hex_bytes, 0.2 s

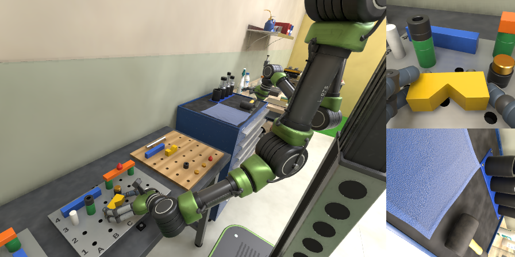R 383 345 1097, -33 67 67, -29 -74 60, 126, tips 0 -75 146, 12 74 147, -12 74 147. L -196 539 424, -90 41 17, 24 13 96, 63, tips 0 40 145, 12 -39 147, -12 -42 147. Base. Camera 1439, 5 47 88, 99 -11 0

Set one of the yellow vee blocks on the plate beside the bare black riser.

8008008008008008000008008008008008008008008008008267FC7EC8008008009D9800800800800800800800800800800800800
